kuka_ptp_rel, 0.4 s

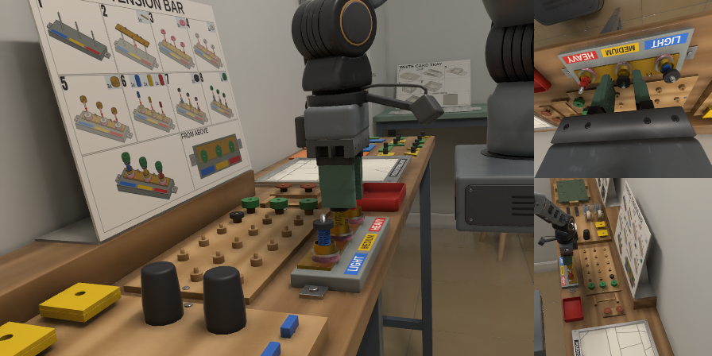R joints -55 27 111 0 42 56, 305 350 67, 0 -1 -100, 2 100 -1, 30. Torso joints 483. Camera 182 906 202, 36 -91 -19, -93 -35 -8

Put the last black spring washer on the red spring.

PTP_REL {A1 7.44, A2 1.42, A3 -3.12, A4 -0.07, A5 1.72, A6 -7.39}
